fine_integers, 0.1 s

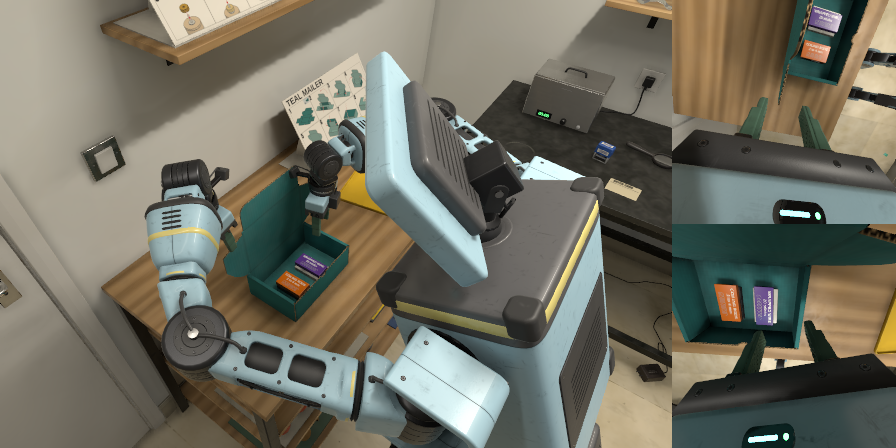R 515 -107 954, 4 2 -100, 30 -95 -1, 55. L 593 146 1059, 0 -21 -98, -100 -1 0, 45. Base. Camera 0 549 1802, 40 -57 -72, -81 -58 1
51491,-10689,95363,-30926,-4747,-631,5495,59316,14617,105933,21225,-21011,2244,4453,0,0,0

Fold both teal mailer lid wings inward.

51491,-13290,96762,-30346,-7131,-854,5495,59292,14649,105941,21229,-21014,2245,4453,4,-10,-4
